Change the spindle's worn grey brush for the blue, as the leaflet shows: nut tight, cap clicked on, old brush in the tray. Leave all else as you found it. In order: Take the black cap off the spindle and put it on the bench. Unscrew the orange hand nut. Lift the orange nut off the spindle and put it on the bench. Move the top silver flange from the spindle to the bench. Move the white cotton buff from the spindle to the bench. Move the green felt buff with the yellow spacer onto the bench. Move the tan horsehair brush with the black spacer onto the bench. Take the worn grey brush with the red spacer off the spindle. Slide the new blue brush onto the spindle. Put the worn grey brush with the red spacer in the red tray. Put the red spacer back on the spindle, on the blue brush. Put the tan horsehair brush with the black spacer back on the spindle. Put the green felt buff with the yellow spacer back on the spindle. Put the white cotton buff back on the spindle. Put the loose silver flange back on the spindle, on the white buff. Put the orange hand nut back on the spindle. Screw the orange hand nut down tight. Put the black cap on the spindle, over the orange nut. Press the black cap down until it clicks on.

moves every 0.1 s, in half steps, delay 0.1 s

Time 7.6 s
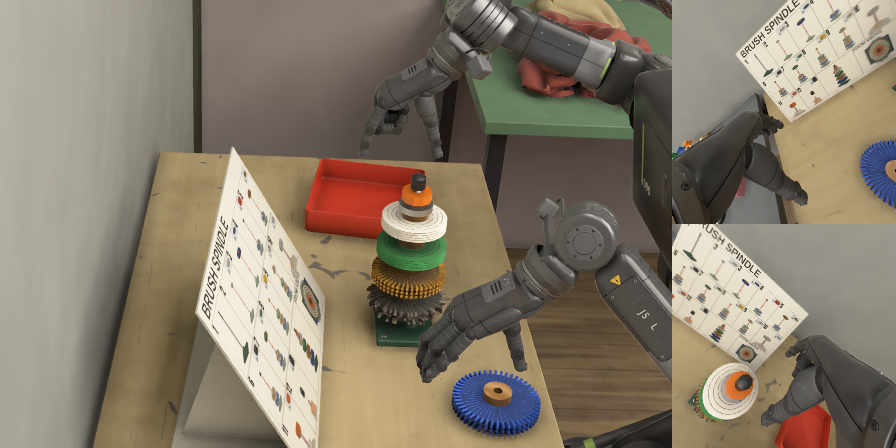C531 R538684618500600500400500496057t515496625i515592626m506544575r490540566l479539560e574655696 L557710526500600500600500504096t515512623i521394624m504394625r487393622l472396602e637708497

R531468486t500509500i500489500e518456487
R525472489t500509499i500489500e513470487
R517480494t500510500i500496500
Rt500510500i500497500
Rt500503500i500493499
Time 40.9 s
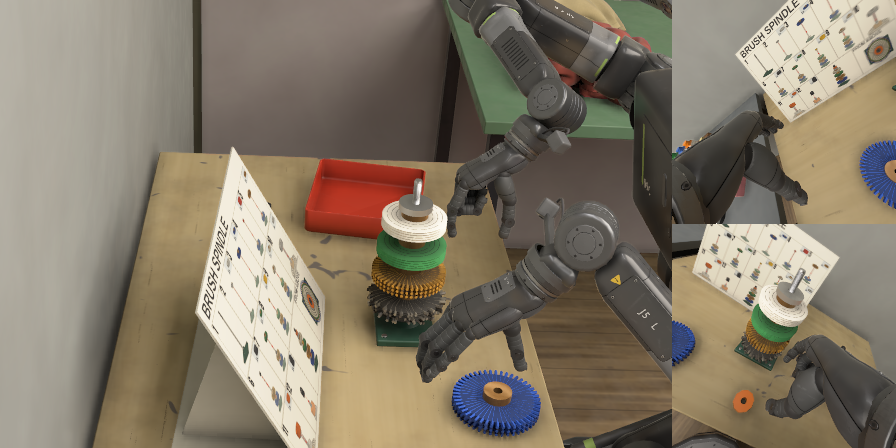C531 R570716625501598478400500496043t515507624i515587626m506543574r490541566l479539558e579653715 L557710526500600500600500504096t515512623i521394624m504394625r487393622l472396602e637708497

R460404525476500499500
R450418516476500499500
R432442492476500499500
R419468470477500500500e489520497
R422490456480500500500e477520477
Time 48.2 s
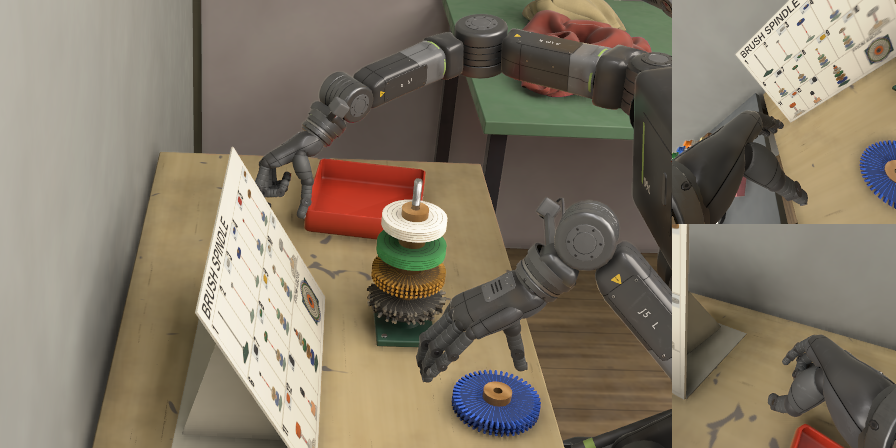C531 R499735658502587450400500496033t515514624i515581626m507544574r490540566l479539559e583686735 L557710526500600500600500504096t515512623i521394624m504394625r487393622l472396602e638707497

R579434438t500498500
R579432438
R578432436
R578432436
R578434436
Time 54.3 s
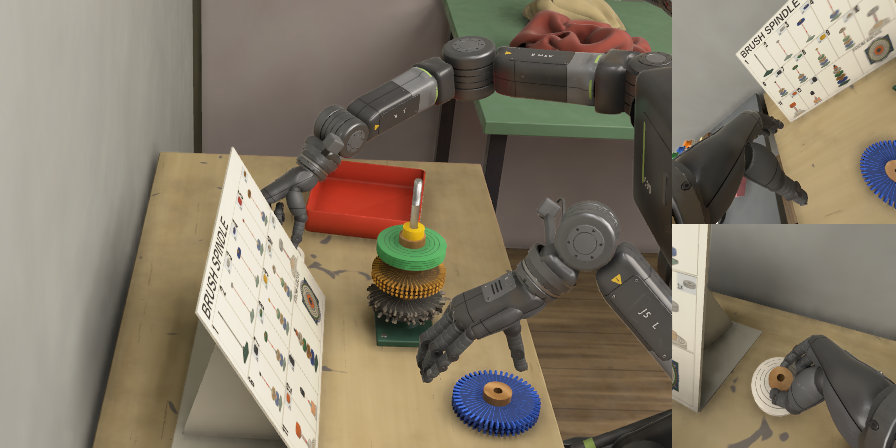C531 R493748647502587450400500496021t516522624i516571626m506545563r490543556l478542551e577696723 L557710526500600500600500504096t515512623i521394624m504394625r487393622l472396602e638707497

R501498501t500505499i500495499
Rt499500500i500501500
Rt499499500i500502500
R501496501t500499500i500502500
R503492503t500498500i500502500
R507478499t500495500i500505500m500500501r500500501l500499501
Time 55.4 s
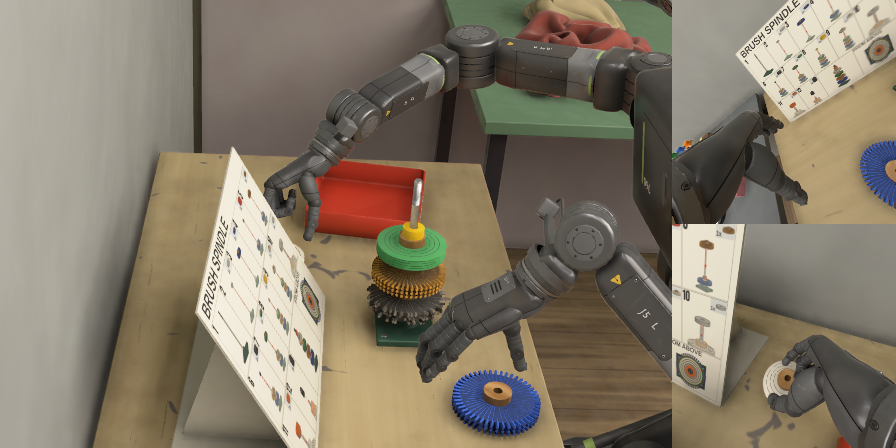C531 R502735643502587450400500496034t515513624i516581626m506544569r490541560l478540555e579689728 L557710526500600500600500504096t515512623i521394624m504394625r487393622l472396602e638707497

R579422460t500499500r500499505l500500502
R581428459m500500502r500500502l500500502e503458506
R586436456r500500502
R591444455l501500502
R595450453
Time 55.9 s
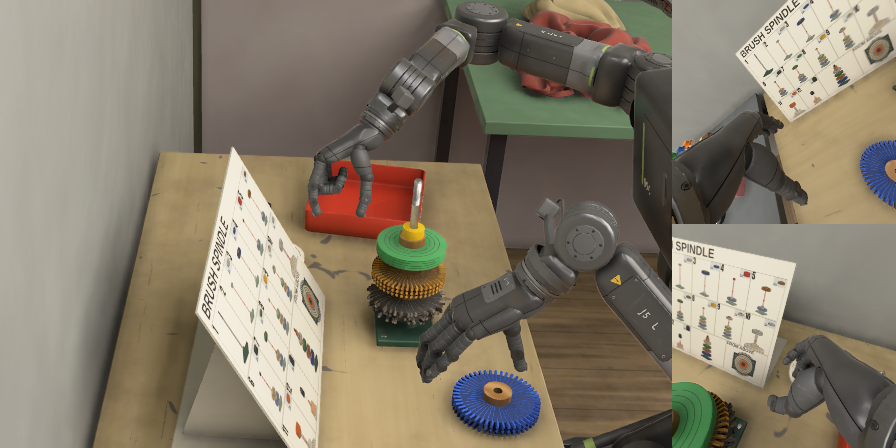C531 R522718632502587450400500496035t515512624i515581626m506544574r490540566l478539558e580679729 L557710526500600500600500504096t515512623i521394624m504394625r487393622l472396602e637708497

R596460452
R586470451
R571478449
R545490443
R525500441e476488442
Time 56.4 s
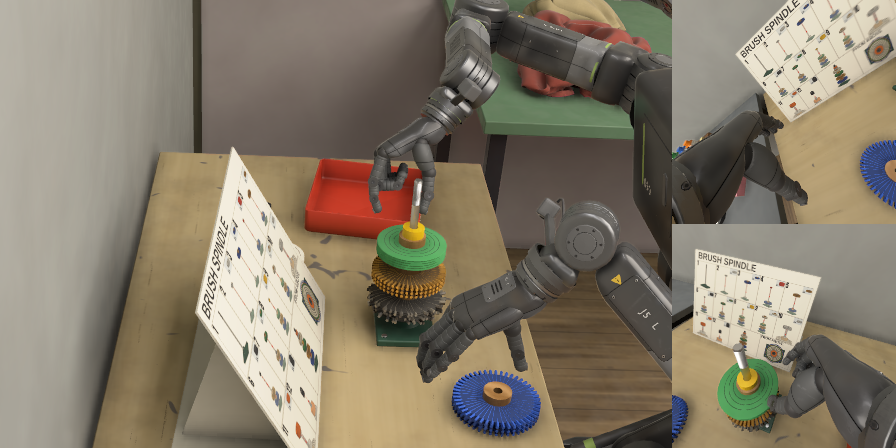C531 R543710619502587450400500496035t515512624i515581626m506544574r490540566l479539560e576674721 L557710526500600500600500504096t515512623i521394624m504394625r487393622l472396602e637708497

R510510451
R504514465t500503500i500497500
R503520483t500505500i500495500
R501520496t500501500i500499500
R501512501t500505500i501495500r500500499
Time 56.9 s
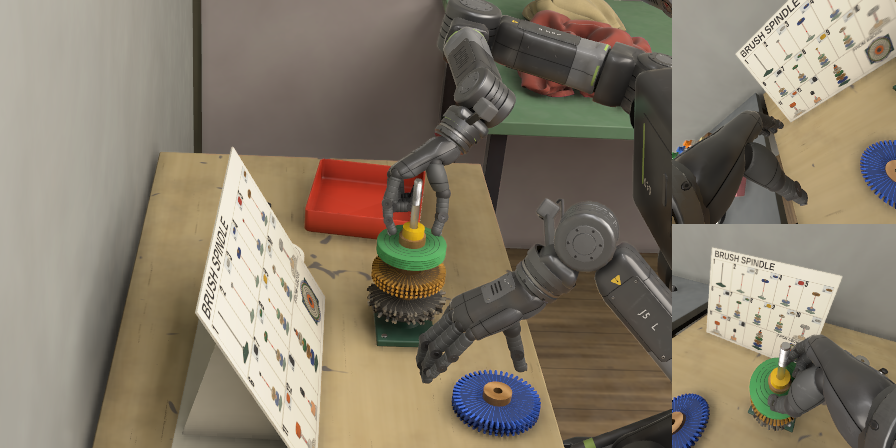C531 R545714609502587450400500496030t515515624i515578626m506544574r490540566l479539560e573675713 L557710526500600500600500504096t515512623i521394624m504394625r487393622l472396602e637708497

R503504503t500501500i500498500
Rt500504500i500495500
Rt501511499i501489498m500500498r500501498l500500498
Rt501517497i502482496m500500497r500500497
Rt501516497i502483496m500500497r500500497l501500497
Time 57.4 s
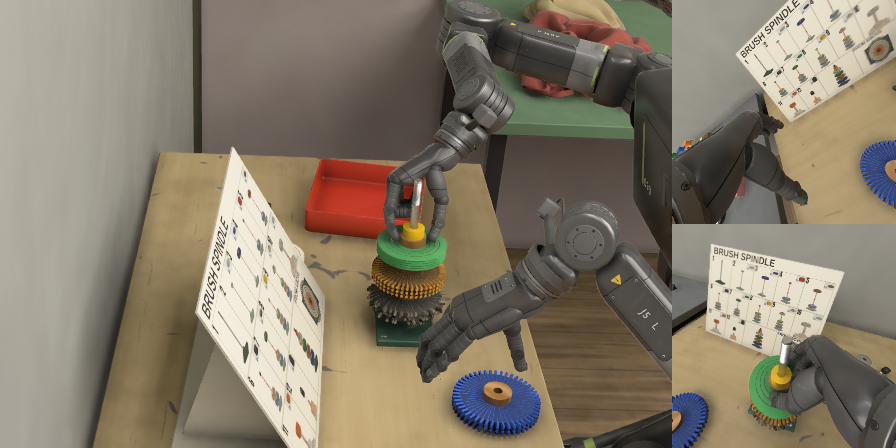C531 R545715609502587450400500496022t516521624i515572625m506544573r490541565l479539558e572675713 L557710526500600500600500504096t515512623i521394624m504394625r487393622l472396602e637708497

Rt500513497i501485497m500500497r500500497
Rm500500497r500500497l501501498
Rt500513497m500500497r500500497l500500498
Rt501514497m500500497r500500497l500500498
hold
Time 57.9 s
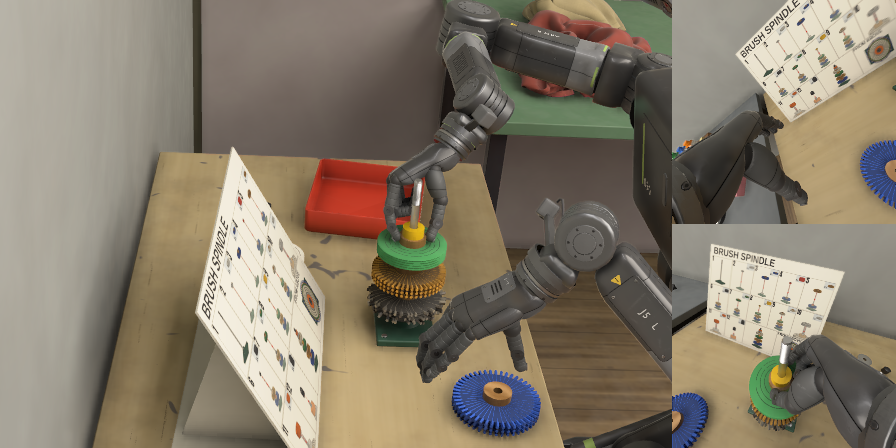C531 R545715609502587450400500496021t515522624i515571625m506544568r490540560l479540555e572675713 L557710526500600500600500504096t515512623i521394624m504394625r487393622l472396602e637708497

R501486501t501515497i502484496m500500497r500501497l500501498
R501466501m500500497l500501498
R501438501i503483496l500501498
R503412503t501516496m500501498r500501499
R503396503
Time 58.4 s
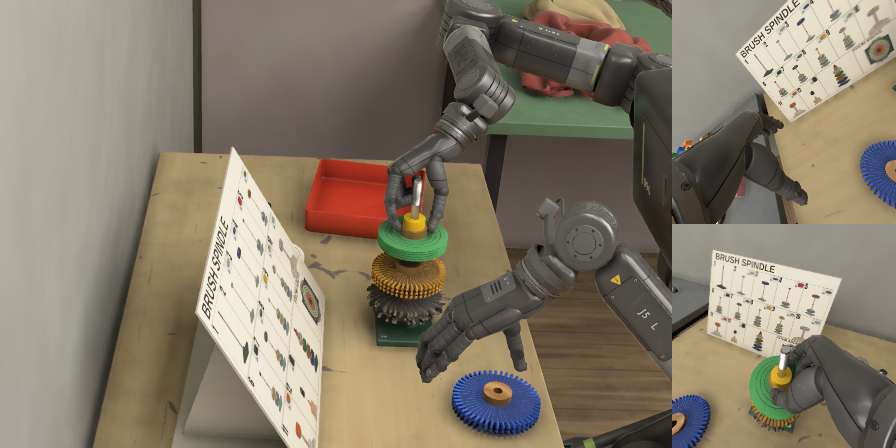C531 R544707609502587450400500496021t515522624i515571625m506544564r490541557l478541552e573670713 L557710526500600500600500504096t515512623i521394624m504394625r487393622l472396602e637707497

R503390503
R503394503i501484496r499501499l500501499
R504402504
R513420521
R528440545e525470537
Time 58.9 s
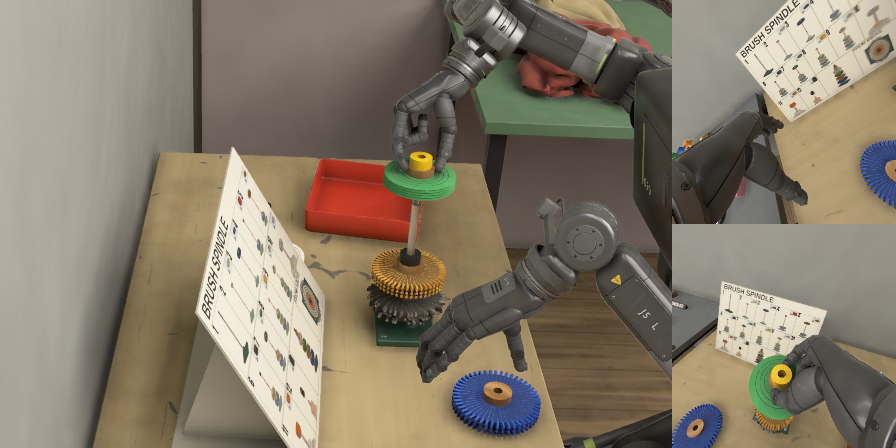C531 R545681609502587450400500496021t515522624i515571625m506545563r490542556l478542551e576658712 L557710526500600500600500504096t515512623i521394624m504394625r487393622l472396602e637707497

R542460568
R549480578
R547512572
R537550557
R527586541
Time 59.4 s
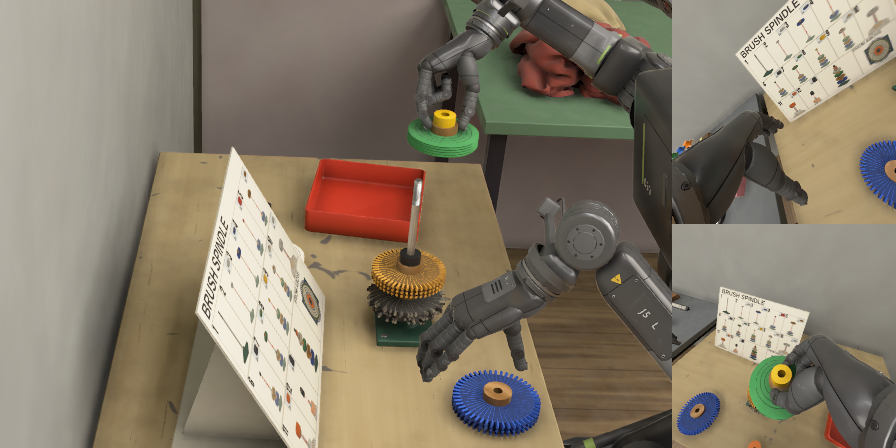C531 R555677625502586450400500496021t515522624i515571625m506545563r490542556l478542551e584659728 L557710526500600500600500504096t515512623i521394624m504394625r487393622l472396602e637708497

R521604533
R521610530
R521612530e511558534
R520610528e513558533
R520610528e514562528
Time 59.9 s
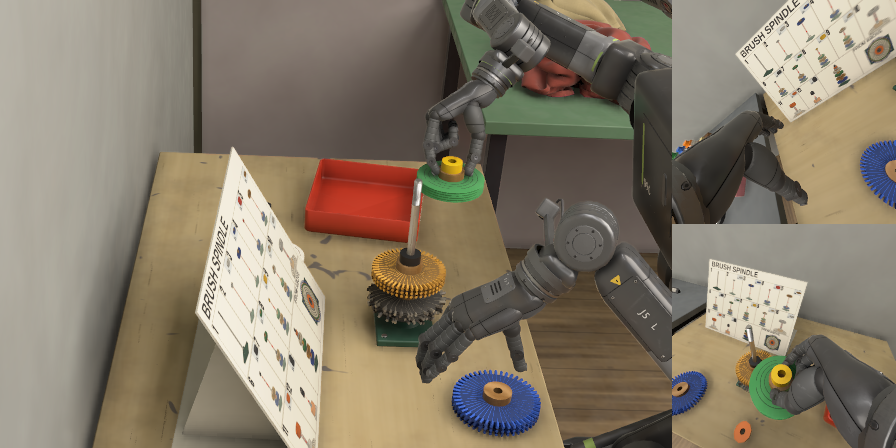C531 R560705633502587450400500496021t515522624i515571625m506545563r490542556l478542551e587674738 L557710526500600500600500504096t515512623i521394624m504394625r487393622l472396602e637708497

R518612530e518566530
R518612530
R518604527
R517594523
R513582518
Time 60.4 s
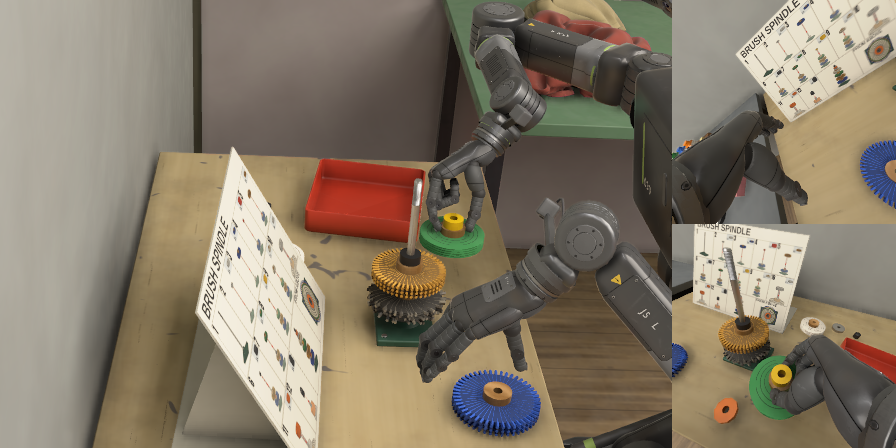C531 R565733640502587450400500496021t515522624i515571625m506545563r490542556l478542551e592691745 L557710526500600500600500504096t515512623i521394624m504394625r487393622l472396602e637708497

R507570513
R504554507
R503534503e501516499
R501518501
hold
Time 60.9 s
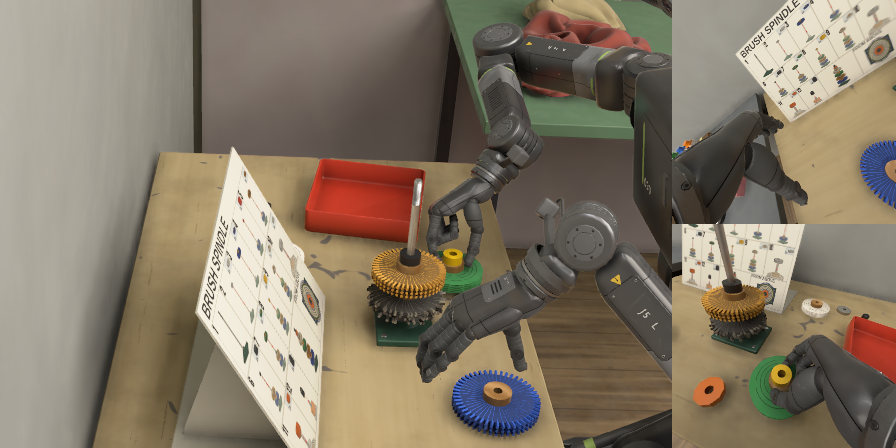C531 R566748642502587450400500496021t515522624i515571625m506545563r490542556l478542551e594698745 L557710526500600500600500504096t515512623i521394624m504394625r487393622l472396602e637708497

hold
Rt501512498i502488498r500501500
R501498501t500504499i500496499r500501500
Rt500499500i500501500r500499500
Rt500499500i500501500r500499500
R501496501t500498500i500502500
R501492501t500498500i500502500
R501476501t500495500i500505500m500499502r500500501l500499501
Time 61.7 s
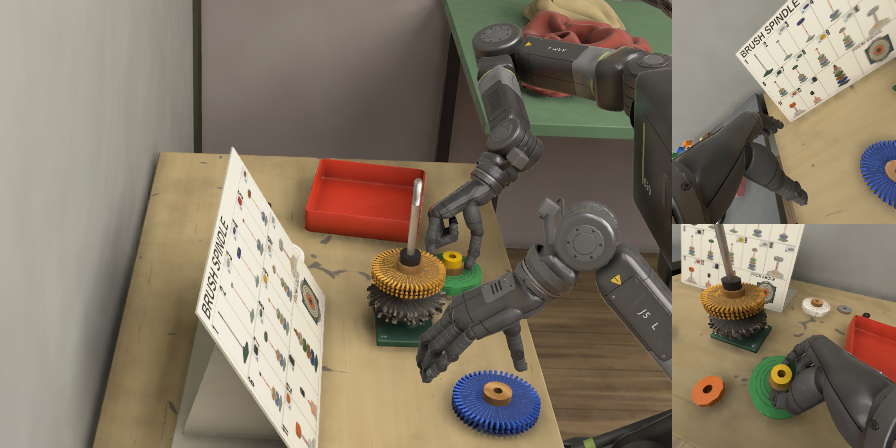C531 R566747641502587450400500496025t516519624i515574625m506545563r490542556l478542551e594698745 L557710526500600500600500504096t515512623i521394624m504394625r487393622l472396602e637708497

R499458499t500497500i500503500m500499505r500500503
R487442487t500494500i500506500m500500506r500499503l501498505
R473434473m500500506r500499506l501499503
R459426459m500500506l501499506
R448426448m500499505e451450448
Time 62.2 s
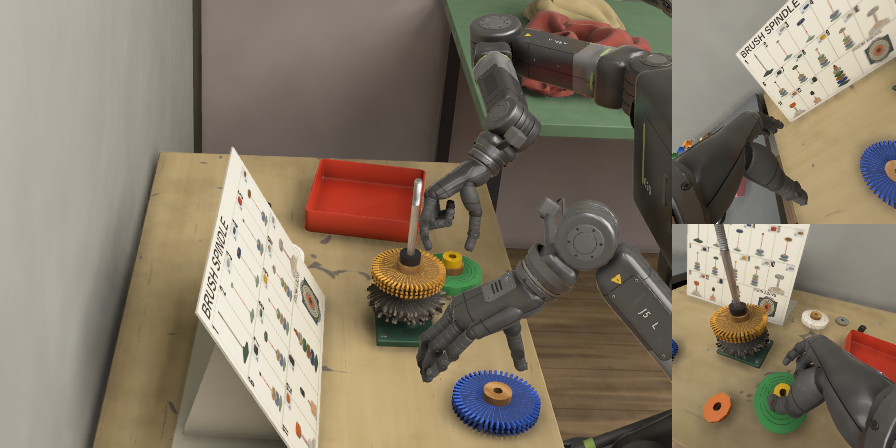C531 R561734636502587450400500496035t515513624i515581625m506544571r490541562l478540556e588690741 L557710526500600500600500504096t515512623i521394624m504394625r487393622l472396602e637708497

R439432439r500500502l500499504
R438444435r500500502l500500502
R445458434r500500502
R455474435r500500502
R473490436
